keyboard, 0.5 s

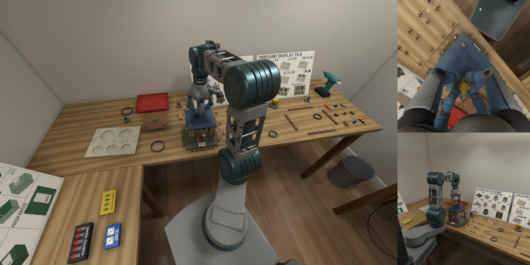R 6 507 571, 0 100 0, -99 0 -16, 17, tips 0 -17 157, 18 0 157, 0 19 157, -18 0 157. Base. Camera 706, 0 76 65, 100 0 0

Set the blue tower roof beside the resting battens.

> a13 r49 w21 x15 index -3 0 -1 middle 0 -1 -1 ring 1 0 -1
